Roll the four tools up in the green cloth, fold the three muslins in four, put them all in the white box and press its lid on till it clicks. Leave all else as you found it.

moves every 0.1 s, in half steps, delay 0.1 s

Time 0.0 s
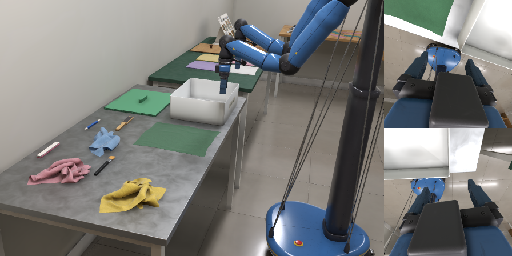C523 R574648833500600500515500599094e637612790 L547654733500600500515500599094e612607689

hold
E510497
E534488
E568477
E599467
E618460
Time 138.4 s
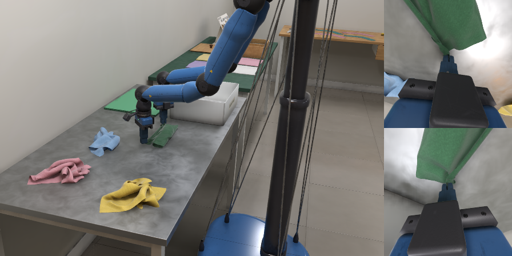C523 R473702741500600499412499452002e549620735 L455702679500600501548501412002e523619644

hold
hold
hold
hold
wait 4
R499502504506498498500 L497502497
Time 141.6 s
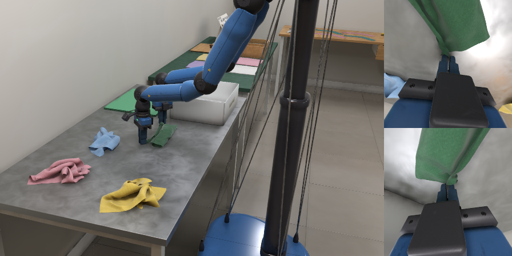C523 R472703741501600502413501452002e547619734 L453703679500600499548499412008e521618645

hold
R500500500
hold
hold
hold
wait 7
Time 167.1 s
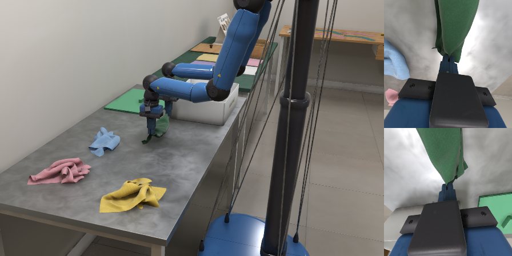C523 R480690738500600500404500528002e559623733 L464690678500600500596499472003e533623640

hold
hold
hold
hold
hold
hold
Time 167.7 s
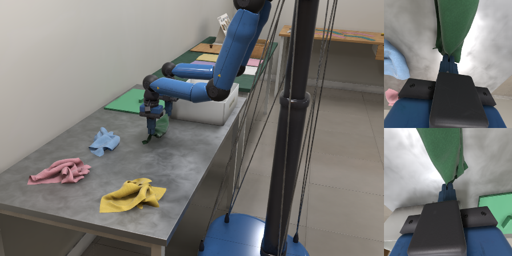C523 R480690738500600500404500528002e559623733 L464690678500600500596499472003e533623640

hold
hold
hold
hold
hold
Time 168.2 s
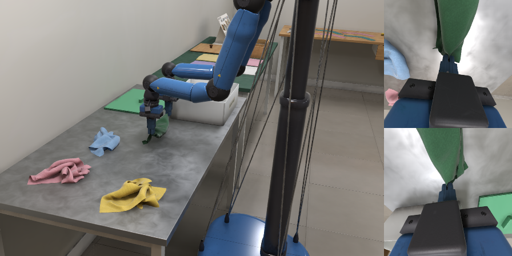C523 R480690738500600500404500528002e559623733 L464690678500600500596499472003e533623640

hold
hold
hold
hold
hold
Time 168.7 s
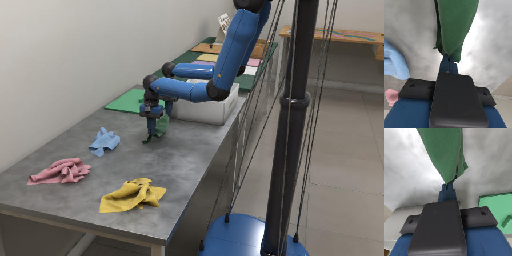C523 R480690738500600500404500528002e559623733 L464690678500600500596499472003e533623640

hold
hold
hold
hold
R496500501 L494500502
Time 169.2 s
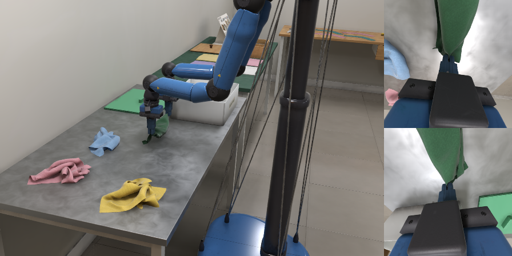C523 R480690738500600500404500528002e559623733 L464690678500600500596499472003e533623640

R488500503 L487500504
R483502505 L481502506
R481504506 L477504507
R477506507 L476506509
R477506507501502502500 L474506510501502502500
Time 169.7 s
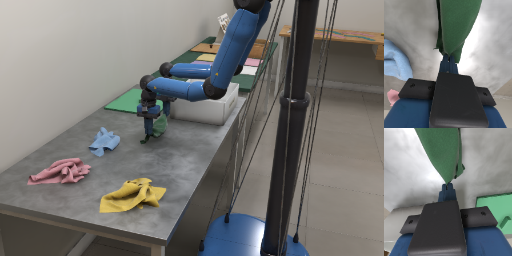C523 R476691739500600500404500528002e555622734 L460691679501600500596499472003e529622642

R478506509 L473506508
R478504509 L475504507
R477506507 L477506507
R479508506 L477508507501500502500
R479508506501500502500 L477508507
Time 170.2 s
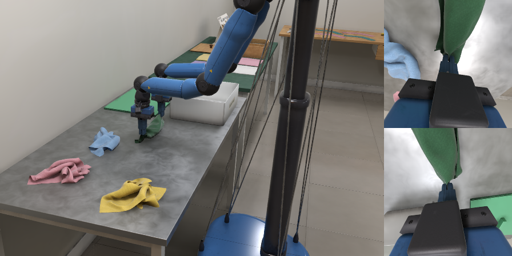C523 R470693741500600500404500529002e548619734 L453693682500600500596500472003e522619645

R479508506 L479508506501500502500
R479510506501500502500 L479508506501500504500
R479512508501500504500 L479510506
R479510508 L479510506501500504500
R479512506501500504500 L481512506
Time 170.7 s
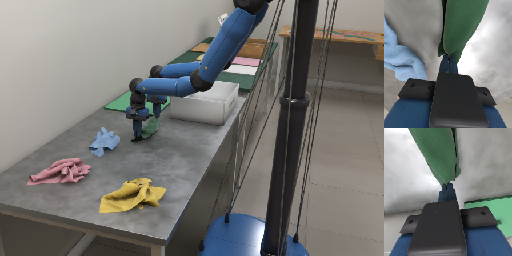C523 R464696743498600501404498529002e542616735 L446696683498600501596502471003e516616648

R477514507502500506500 L479514506501500504500
R477516507502500506500 L477516507502500506500
R477516507502500506500 L475518507502500506500
R479518506502500506500 L477518507502500506500
R483514505 L483512505
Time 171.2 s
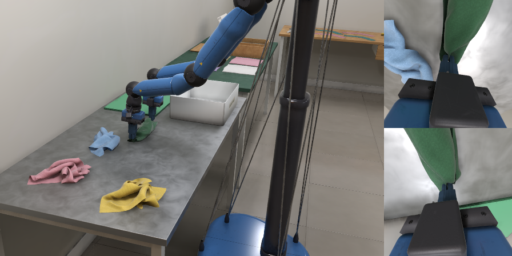C523 R458700745494600502404494529002e535612736 L440700685494600502596506471003e510612651

R488508503501500504500 L488508503501500504500
R494504502
hold
hold
hold
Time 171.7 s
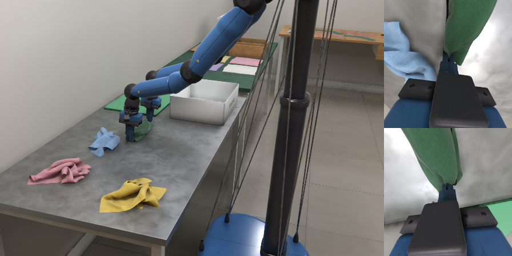C523 R455703745491600503405491529002e532610737 L437702686491600502595509471003e507609652

hold
hold
hold
L500500500
R500498500500500500510 L500500500500500500510
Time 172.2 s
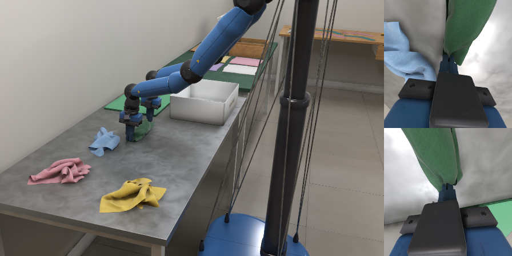C523 R455703745491600503405491529002e532610737 L437702686491600502595509471003e507609652

R500500500500500500508 L500500500500500500507
R500502500502498499517 L500502500500498500516
R500502500 L500504500
R500502500499500498517 L500504500500500500516
R500502500
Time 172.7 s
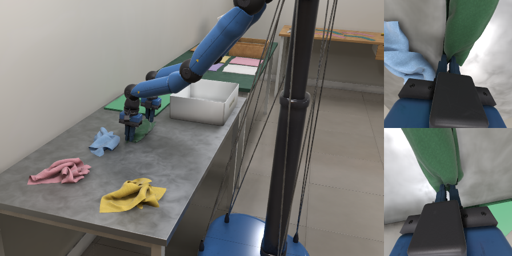C523 R455703745492600503404491528016e532610737 L437703686492600502596509472015e506609652

R500500500500500500507 L500502500500500500508
hold
hold
R501500502
R501500504500500500505 L499498498500500500504
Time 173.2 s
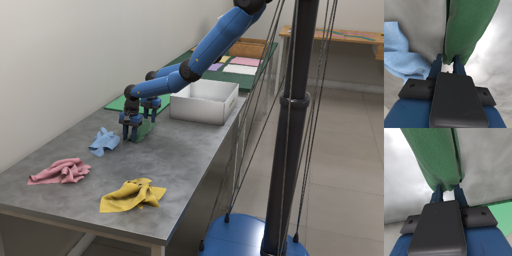C523 R455703746492600503404492528030e531609737 L437704686492600502596509472030e506608653

R501496504 L499496496
R501492502500500500506 L498492494500500500506
R501484502 L498484494501500502500
R499476502501500502506 L498476494501500502507
R499472502 L497474497501500502500
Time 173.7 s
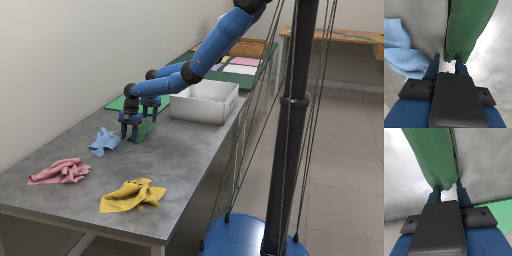C523 R455701746492600503404491528046e532610737 L436701685491600503596510472046e507610651

R499472502501500502511 L498472499501500502511
R494470500501500504500 L495470504501500502500
R488470495501500502510 L493470510501500502510
R480468489501500502500 L489466518501500502500
R473466487501500504511 L486466523501500502511
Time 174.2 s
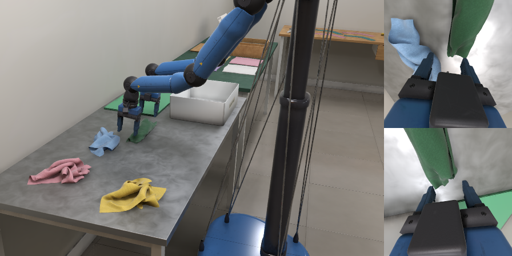C523 R453693746490599504405489528068e536613736 L435693686489599503595512472068e510612650

R475468486 L486468523501500502500
R478470488501500502510 L486470523501500502510
R481476491 L489476518
R488484493 L495484512501500502500
R494492495 L498492507
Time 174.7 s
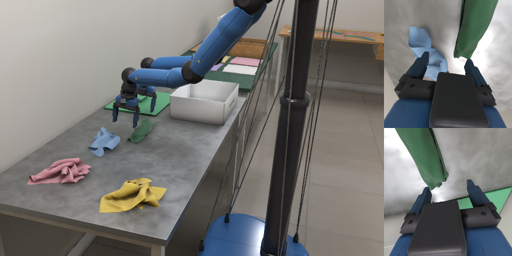C523 R446685743487599504405487528090e532610735 L431685692487599503595513472090e508610653

hold
R500500500
hold
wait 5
R513506500499500498484 L512508490499500496484
R525516501498500494468 L522516483498500492468
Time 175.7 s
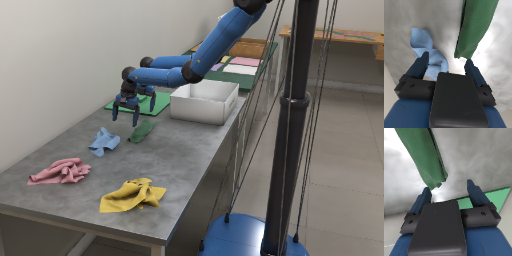C523 R446684743487599504405487528090e531610735 L431685692487599504595514472090e508610653

R534524503497500490500 L530522481497500490500
R538526503495500489460 L536526479497500488460
R538528503495500489460 L535530477497500488460
R535530505497500490460 L531530478497500490460
R526530503498500492473 L525528485498500492472
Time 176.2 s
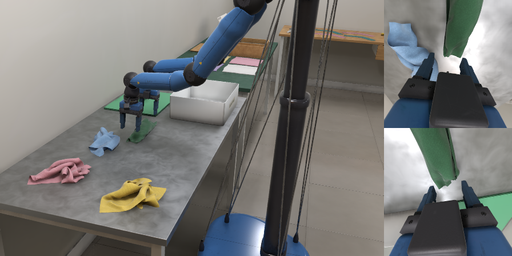C523 R455691743496600501404496528057e534612736 L439691687496600501596504472058e510612651

R517528501 L516526491
R511528501499500498500 L509528495499500498500
R508530500 L507530496
R504528501 L503526497
R504526501 L505526496
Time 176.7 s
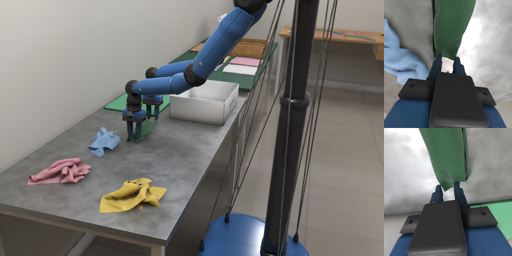C523 R459699744500600500404500528030e534611737 L444699684500600500596500472030e510612651

R502518499 L504520499
R502512499 L502512499
L500504500
hold
R500500500
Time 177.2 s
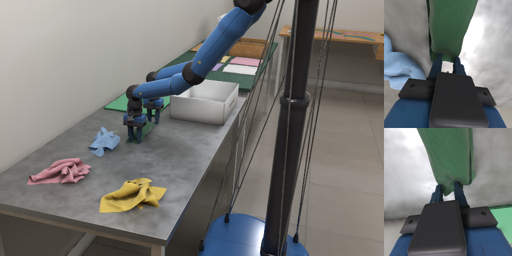C523 R460704744500600500404500528030e532610737 L444704684500600500596500472030e509611651

hold
hold
hold
L500502500
R500502500
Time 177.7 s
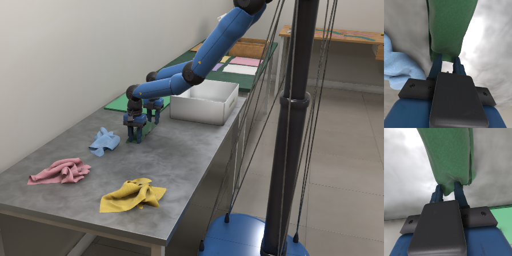C523 R460704744500600500404500528030e532610737 L444704684500600500596500472030e509611651

hold
R500502500 L502502499
L502504499
hold
R500502500
